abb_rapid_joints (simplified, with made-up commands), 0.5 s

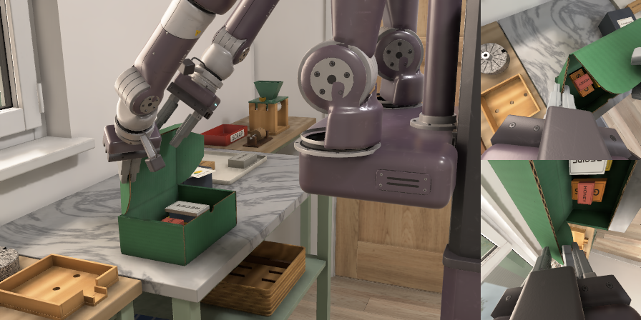R joints -26 -1 55 91 108 11 3, 462 49 250, 47 43 -77, -85 -2 -53, 42. L joints 7 -10 87 64 67 28 -105, 493 147 188, 46 -38 -80, -63 -77 0, 6. Torso joints 776. Base. Camera -186 1024 503, 43 -87 -26, -90 -44 -2
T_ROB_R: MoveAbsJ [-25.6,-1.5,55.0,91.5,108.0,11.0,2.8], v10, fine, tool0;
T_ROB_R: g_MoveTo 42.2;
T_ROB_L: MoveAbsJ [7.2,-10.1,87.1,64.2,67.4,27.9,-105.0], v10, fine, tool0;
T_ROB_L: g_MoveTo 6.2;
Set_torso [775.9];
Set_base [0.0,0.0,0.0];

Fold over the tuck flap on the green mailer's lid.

T_ROB_R: MoveAbsJ [-26.8,-11.8,79.4,77.0,129.8,10.7,-19.6], v200, fine, tool0;
T_ROB_R: g_MoveTo 41.9;
T_ROB_L: MoveAbsJ [7.0,-9.9,85.4,65.8,67.1,27.6,-104.4], v20, fine, tool0;
T_ROB_L: g_MoveTo 4.2;
Set_torso [772.9];
Set_base [0.2,0.2,0.0];
